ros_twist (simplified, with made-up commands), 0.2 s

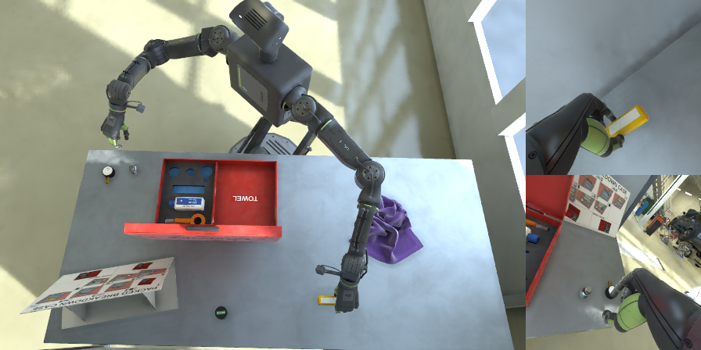R 571 -260 966, 4 6 -100, 95 31 6, 16, tips 15 25 124, 15 68 125, 7 44 74, -10 40 66, -22 39 60. L 392 747 894, -3 -4 -100, -72 -69 4, 14, tips 16 -26 124, 15 -67 125, 6 -44 67, -10 -40 60, -21 -40 54. Base. Camera 674 622 2278, -29 -27 -92, -72 69 2

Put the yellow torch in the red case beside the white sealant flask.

right_twist: {linear: {x: 0.000, y: 0.000, z: 0.000}, angular: {x: 0.00, y: 0.00, z: 0.00}}
right_gripper: {position: 0.016}
right_thumb: {thumb_x: 0.000, thumb_y: 0.000, thumb_z: 0.000}
right_index: {index_x: 0.000, index_y: 0.000, index_z: 0.000}
right_middle: {middle_x: 0.000, middle_y: 0.000, middle_z: 0.000}
right_ring: {ring_x: 0.000, ring_y: 0.000, ring_z: 0.000}
right_little: {little_x: 0.000, little_y: 0.000, little_z: 0.000}
left_twist: {linear: {x: -0.125, y: -0.183, z: 0.091}, angular: {x: 0.05, y: -0.06, z: -0.90}}
left_gripper: {position: 0.000}
left_thumb: {thumb_x: 0.000, thumb_y: 0.000, thumb_z: 0.000}
left_index: {index_x: 0.000, index_y: 0.000, index_z: 0.000}
left_middle: {middle_x: 0.000, middle_y: 0.000, middle_z: -0.009}
left_ring: {ring_x: 0.000, ring_y: -0.004, ring_z: -0.008}
left_little: {little_x: -0.001, little_y: -0.007, little_z: -0.010}
cmd_vel: {linear: {x: 0.000, y: 0.000}, angular: {z: 0.00}}
